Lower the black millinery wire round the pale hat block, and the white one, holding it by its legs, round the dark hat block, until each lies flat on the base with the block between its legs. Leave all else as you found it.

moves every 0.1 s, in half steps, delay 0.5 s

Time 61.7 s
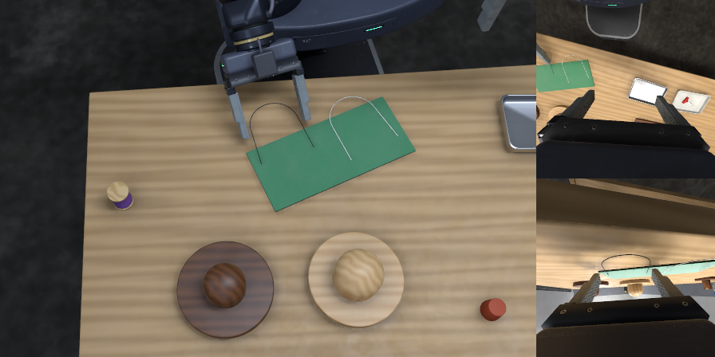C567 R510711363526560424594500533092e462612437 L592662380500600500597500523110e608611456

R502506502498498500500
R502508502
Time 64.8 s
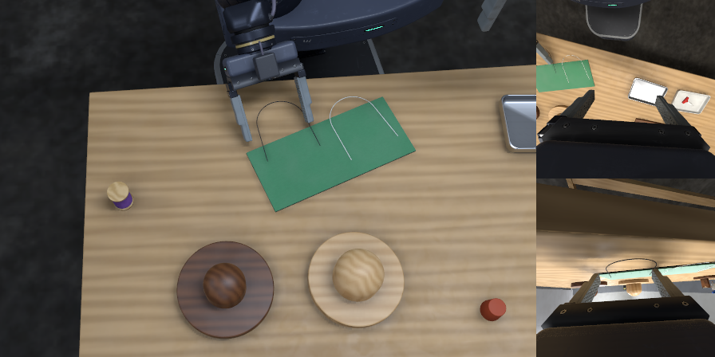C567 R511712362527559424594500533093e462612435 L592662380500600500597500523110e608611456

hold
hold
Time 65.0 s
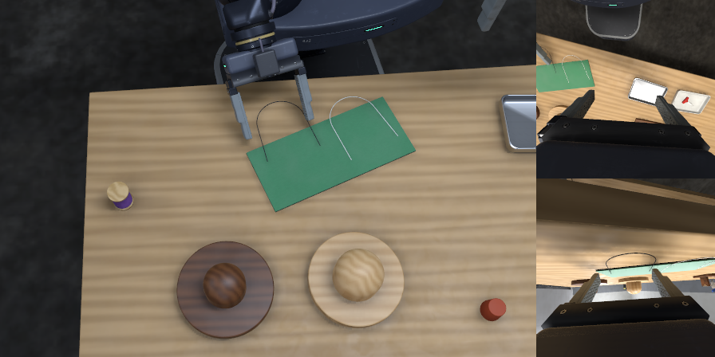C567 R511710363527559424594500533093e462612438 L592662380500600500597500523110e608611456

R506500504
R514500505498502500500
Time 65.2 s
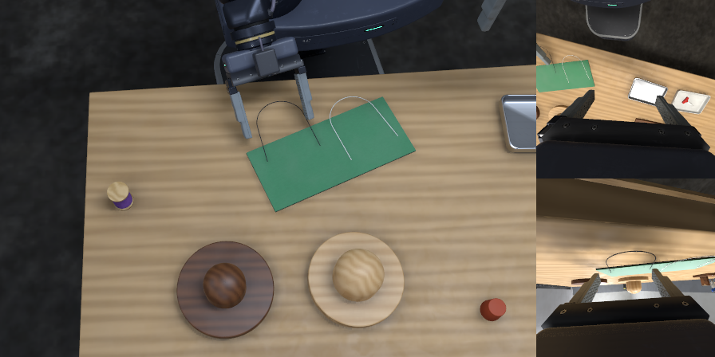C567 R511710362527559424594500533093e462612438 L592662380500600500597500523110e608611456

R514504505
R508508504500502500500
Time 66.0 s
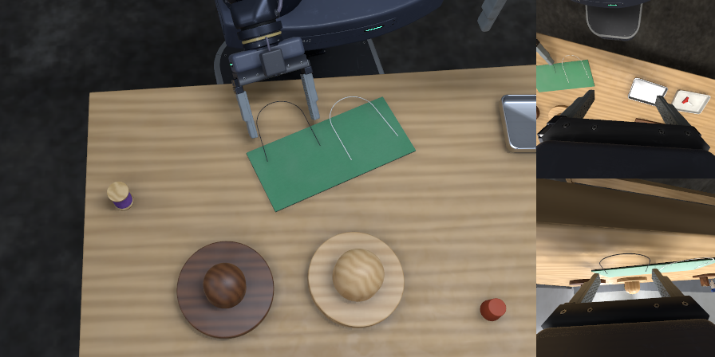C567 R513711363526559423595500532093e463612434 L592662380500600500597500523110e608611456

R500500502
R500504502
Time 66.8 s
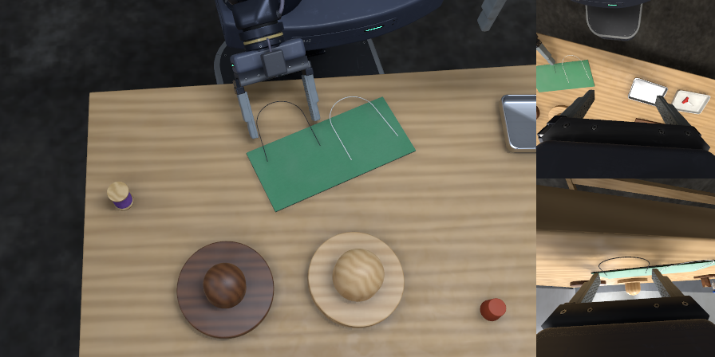C567 R513712363525559423595500531093e463612433 L592662380500600500597500523110e608611456

R500498500500500500489
hold
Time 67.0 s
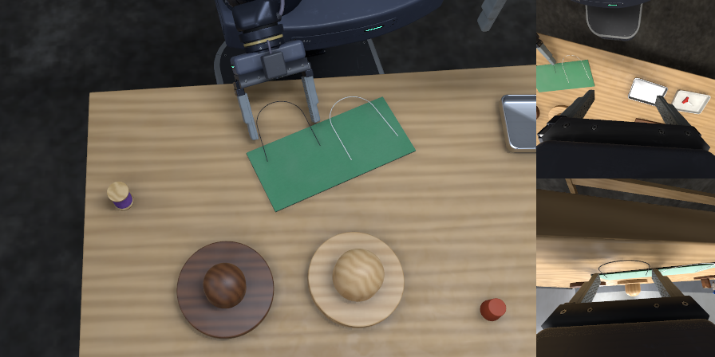C567 R513713363525559423595500531093e463612431 L592662380500600500597500523110e608611456

hold
hold
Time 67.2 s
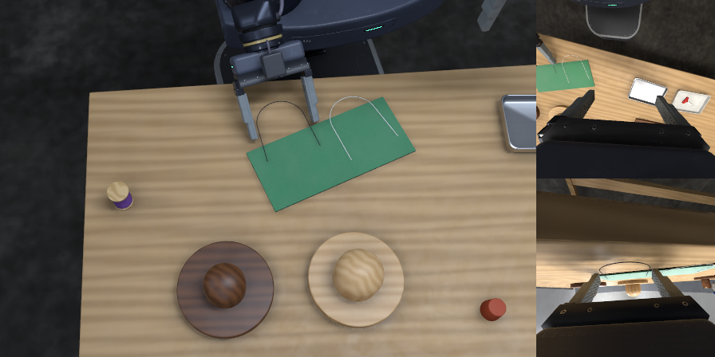C567 R513713363525559423595500531093e463612431 L592662380500600500597500523110e608611456

hold
hold
hold
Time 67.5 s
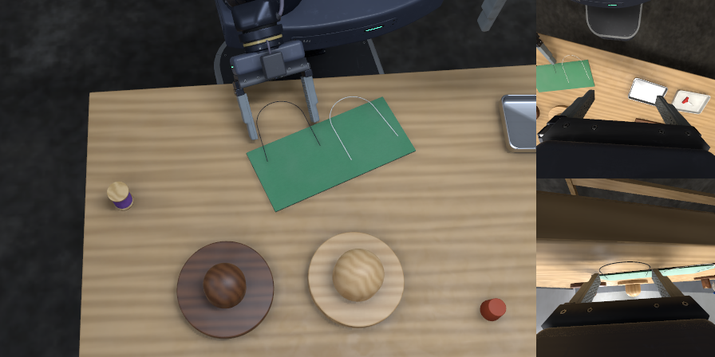C567 R513713363525559423595500531093e463612431 L592662380500600500597500523110e608611456

hold
R500494502
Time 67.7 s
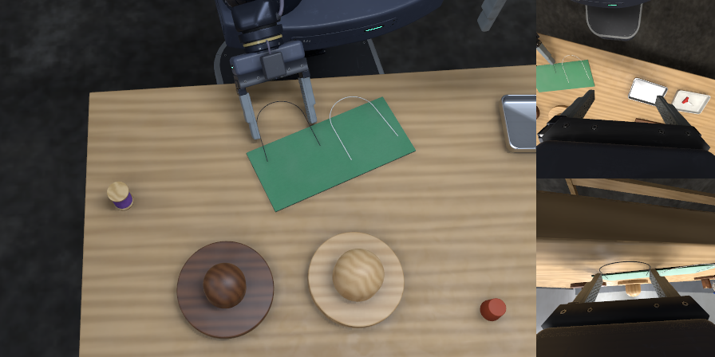C567 R513713363525559423595500531083e463612431 L592662380500600500597500523110e608611456

R500484502
R500470500
R502454496
R505448490
R509452486
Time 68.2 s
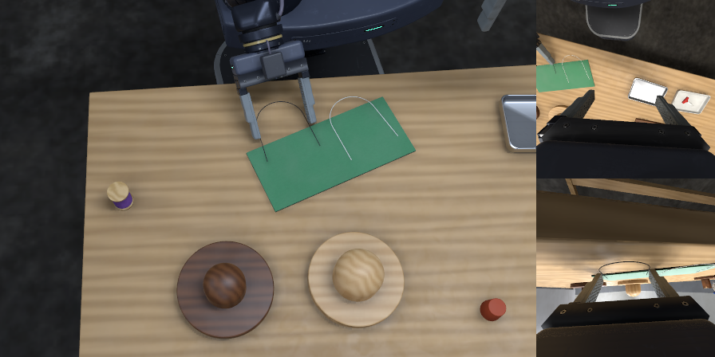C567 R513713363525559423595500531083e463612431 L592662380500600500597500523110e608611456

R507466488
R504482494
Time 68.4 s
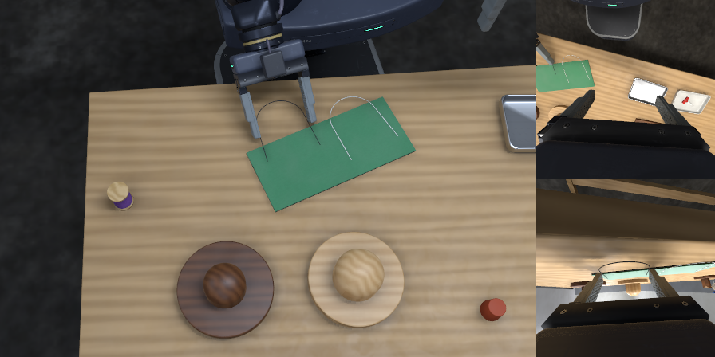C567 R513712363525559423595500531083e463612433 L592662380500600500597500523110e608611456

hold
hold
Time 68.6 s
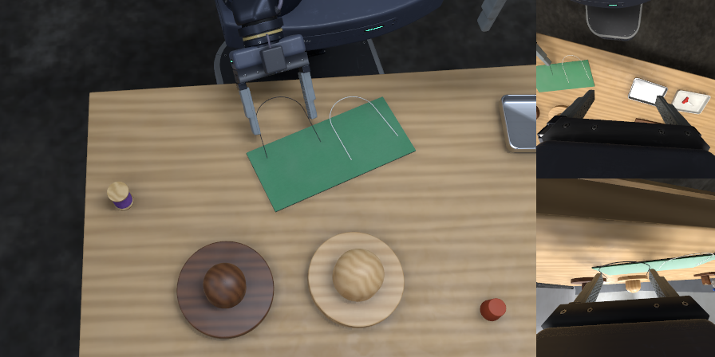C567 R513707363525559423595500531083e462612440 L592662380500600500597500523110e608611456

hold
R507488484
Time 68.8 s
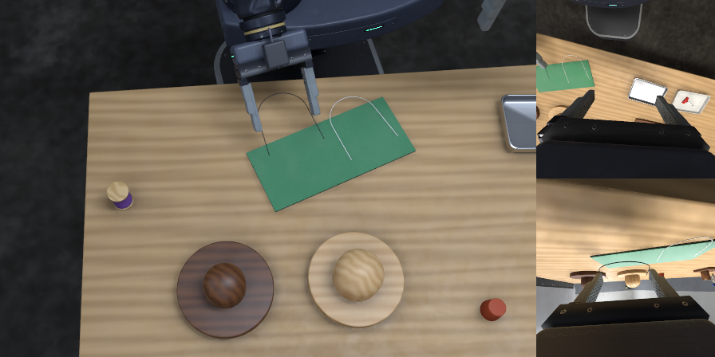C567 R515701360525559423595500531083e460612445 L592662380500600500597500523110e608611456

R516478461
R525468441
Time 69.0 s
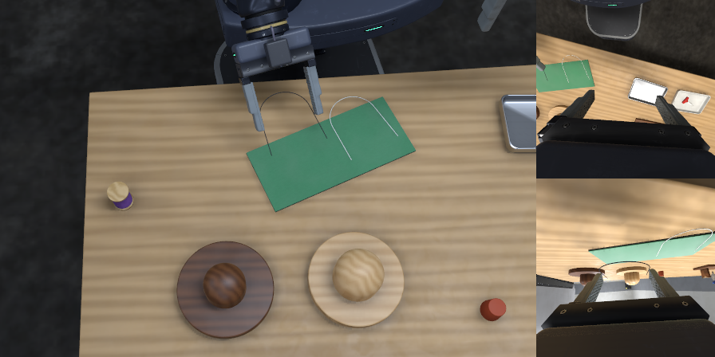C567 R515700360525559423595500531083e460612446 L592662380500600500597500523110e608611456

R530466428
R534466416
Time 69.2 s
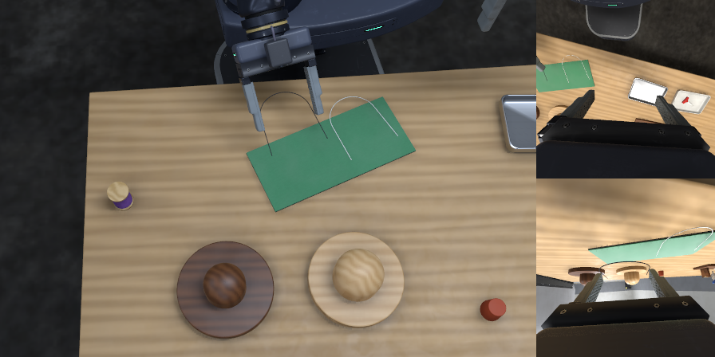C567 R515700360525559423595500531083e460612446 L592662380500600500597500523110e608611456

R537472410
R537482408
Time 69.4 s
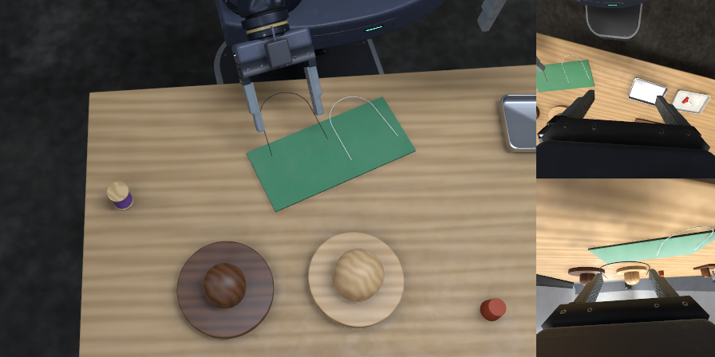C567 R516699357525559423595500531083e461611443 L592662380500600500597500523110e608611456

R537492406
R537496404
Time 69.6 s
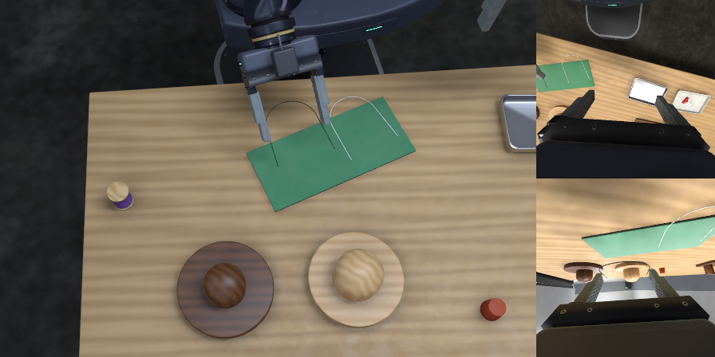C567 R519695350525559423595500531083e462612438 L592662380500600500597500523110e608611456

R539496402
R537496408
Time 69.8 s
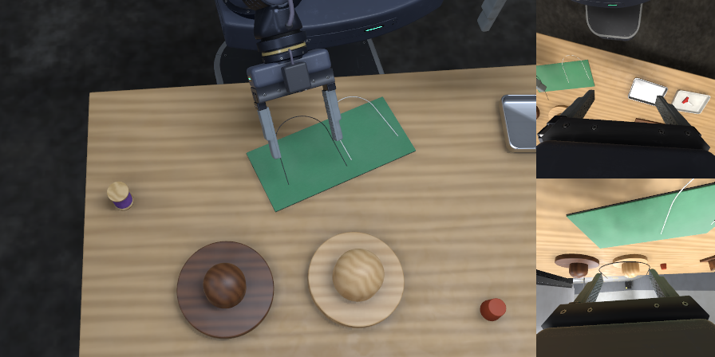C567 R522692341525559424595500531083e465612430 L592662380500600500597500523110e608611456

R534498416
R528500428
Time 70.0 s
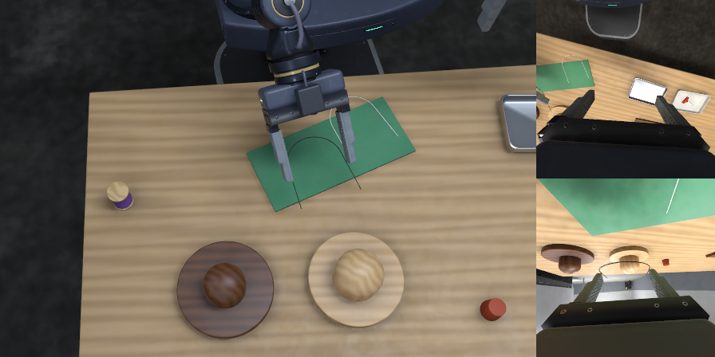C567 R526691333525559424595500531083e466613426 L592662380500600500597500523110e608611456

R519506447
R512522467
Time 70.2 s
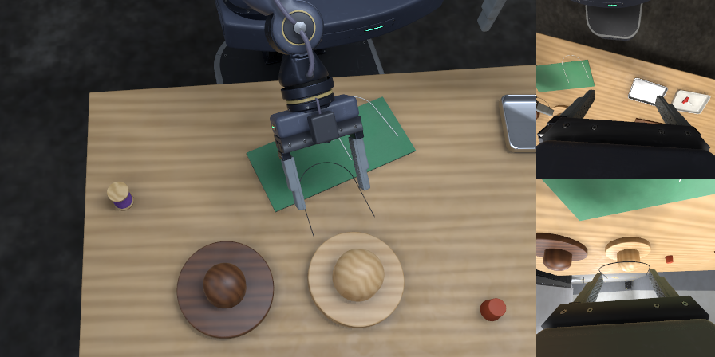C567 R531691320525559424595500531083e472617413 L592662380500600500597500523110e608611456

R507538484
R502548496
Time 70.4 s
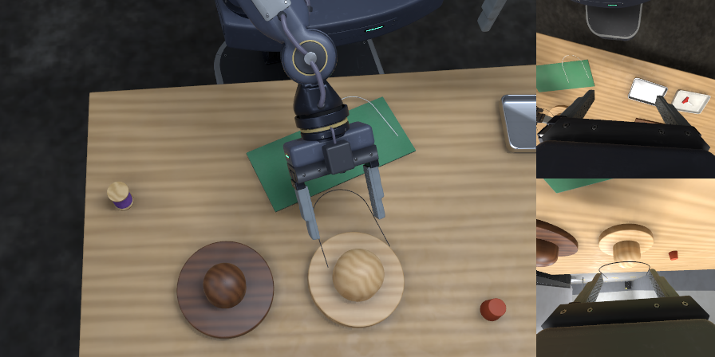C567 R535691310525559424595500531083e475620405 L592662380500600500597500523110e608611456

R500552500
R500548502
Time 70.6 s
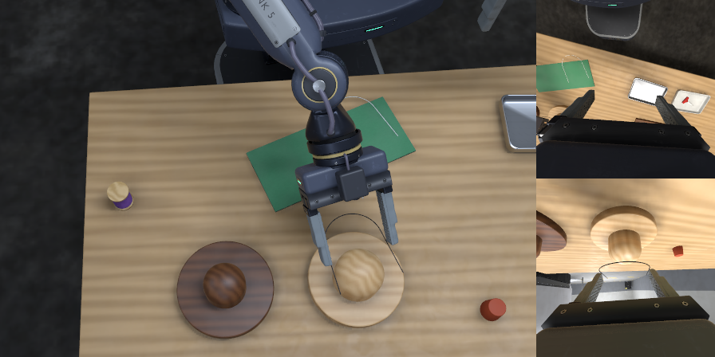C567 R537691305525559424595500531083e476621403 L592662380500600500597500523110e608611456

R500542502
R500530502
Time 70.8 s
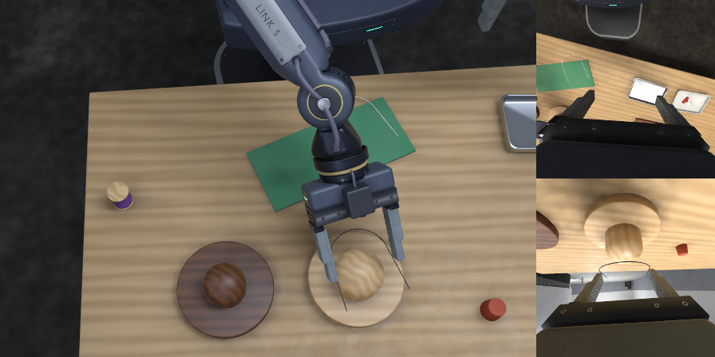C567 R539694300525559424595500531083e478623399 L592662380500600500597500523110e608611456

R498518502
hold
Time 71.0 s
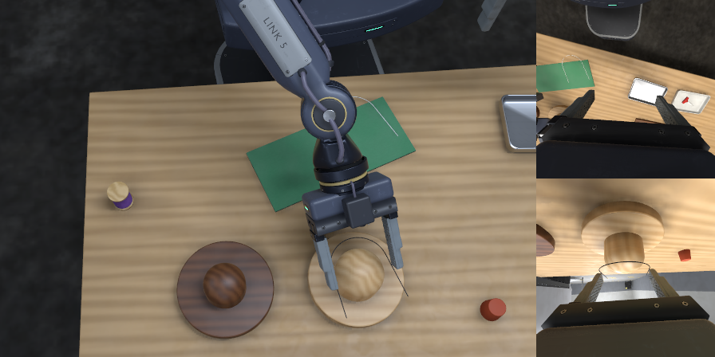C567 R539700300525559423595500531083e481626396 L592662380500600500597500523110e608611456

hold
R500498502
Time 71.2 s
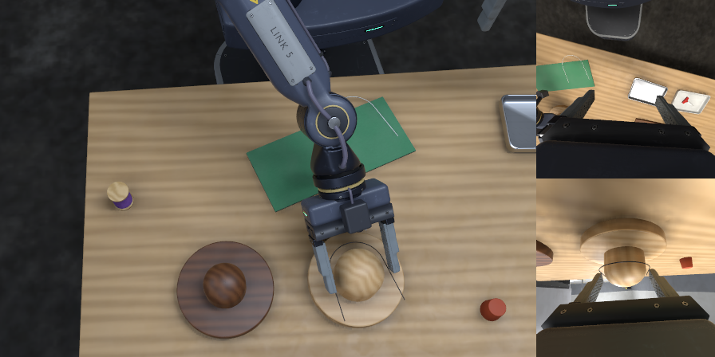C567 R539706300525559423595500531083e481628393 L592662380500600500597500523110e608611456

hold
R500498502500500500510
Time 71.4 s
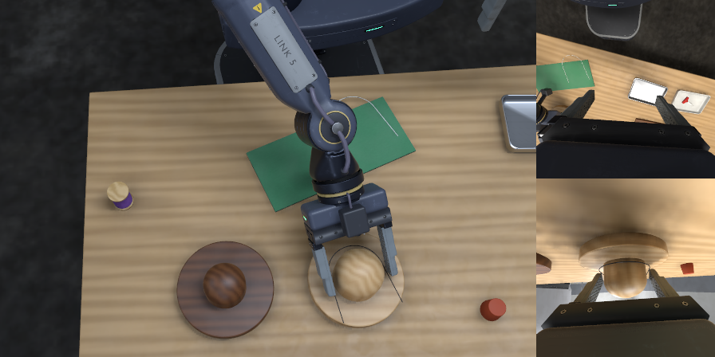C567 R540708300525559423595500531083e481628392 L592662380500600500597500523110e608611456

hold
hold
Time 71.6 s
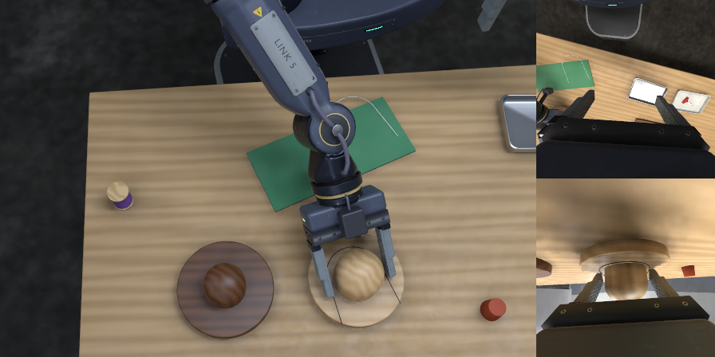C567 R539709300525559423595500531083e481629392 L592662380500600500597500523110e608611456

hold
hold
hold
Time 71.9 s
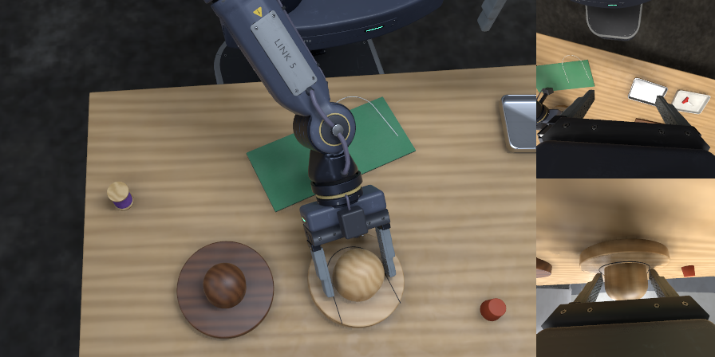C567 R539709300525559423595500531083e481629392 L592662380500600500597500523110e608611456

R500496504
R497482512
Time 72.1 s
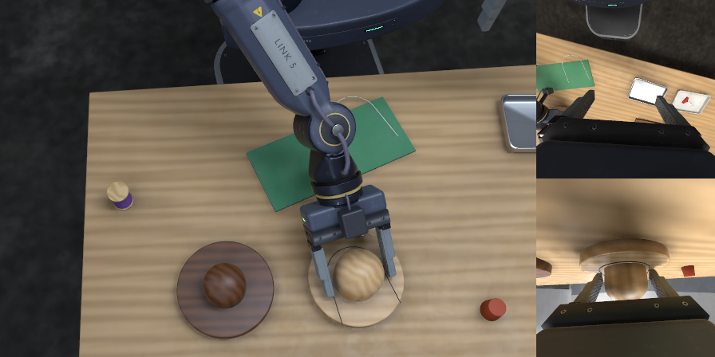C567 R539709300525559423595500531088e481629392 L592662380500600500597500523110e608611456

R491466524
R483458551
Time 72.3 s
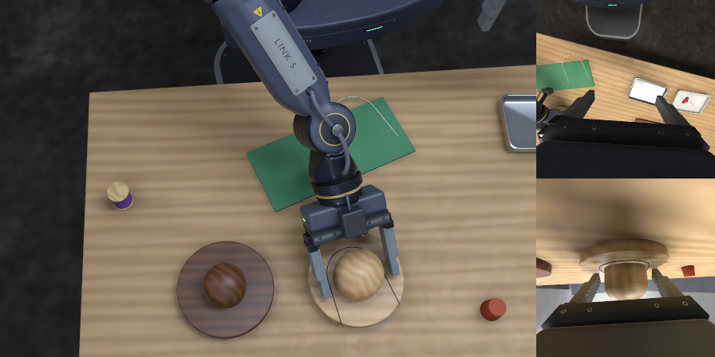C567 R539709300525559423595500531093e481629392 L592662380500600500597500523110e608611456

R476460573
R476466573
R481474561
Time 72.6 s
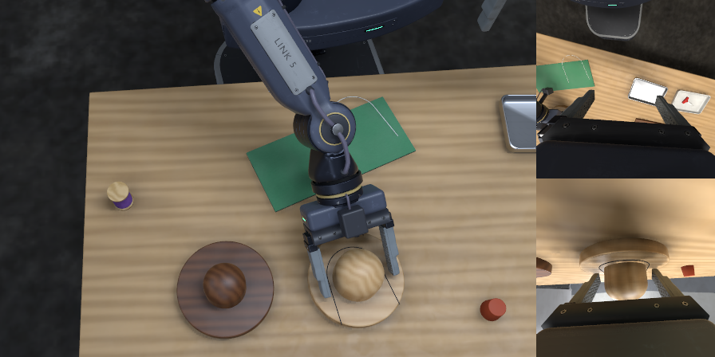C567 R539708300525559423595500531093e481628393 L592662380500600500597500523110e608611456

R490488535
R495496514
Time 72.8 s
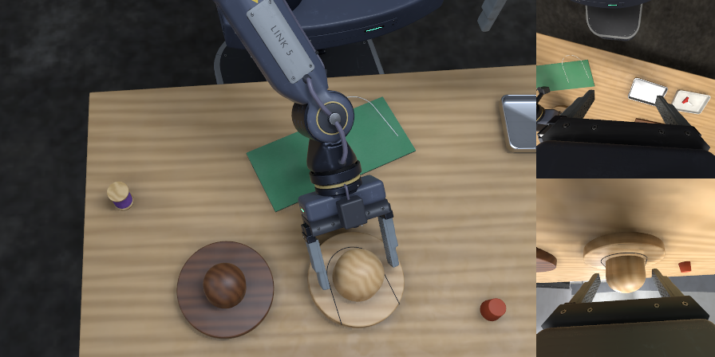C567 R538703305525559423595500531093e479624398 L592662380500600500597500523110e608611456

hold
hold
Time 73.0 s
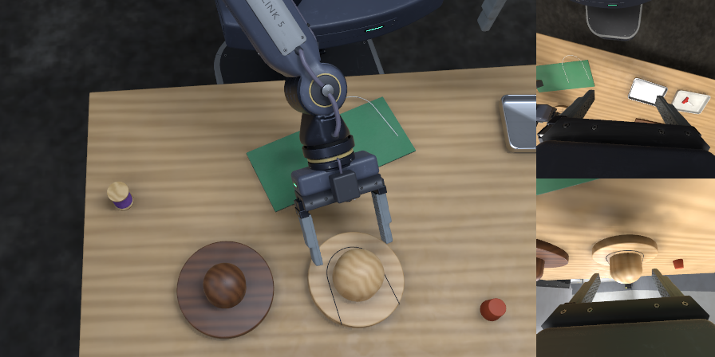C567 R535700311525559423595500531093e477622401 L592662380500600500597500523110e608611456

R499502526506498502460
R501506552512496505460
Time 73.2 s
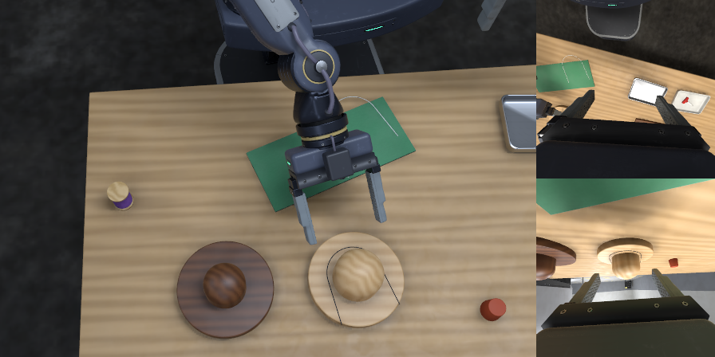C567 R534698317525559423595500531093e473618408 L592662380500600500597500523110e608611456

R500510578518492509460
R501516594523490511500
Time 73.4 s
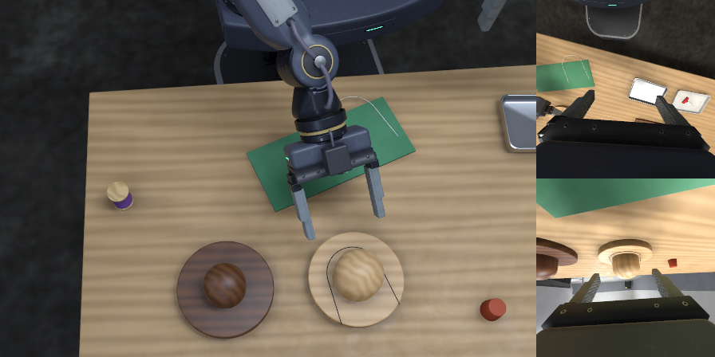C567 R533698317525559423595500531093e473618408 L592662380500600500597500523110e608611456

R499518602525490511462
R501518604527490511500
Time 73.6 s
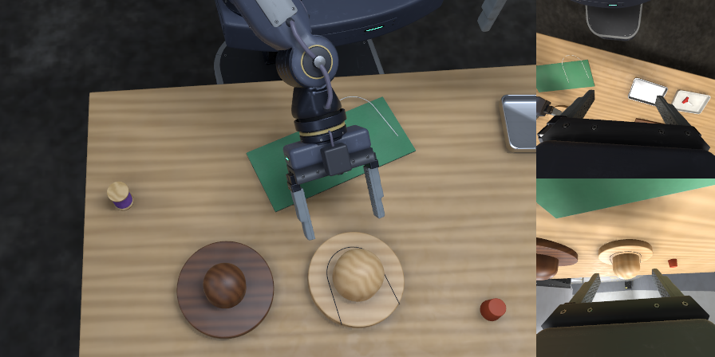C567 R533698319525561425595500532093e473618410 L592662380500600500597500523110e608611456

R499518604527490511500
R499518608527490511500
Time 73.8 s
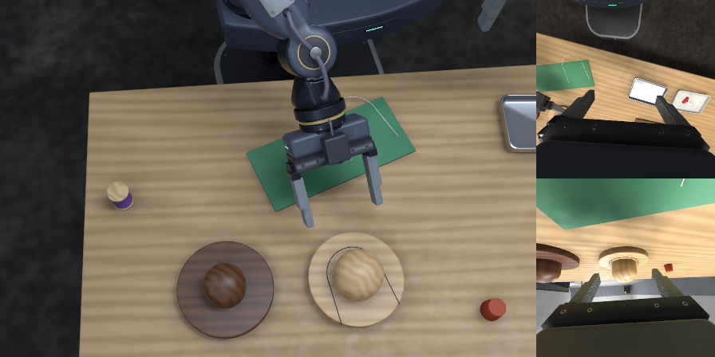C567 R533699324525564427594500533093e473617411 L592662380500600500597500523110e608611456

R499518602527490511500
R501516594525490511500
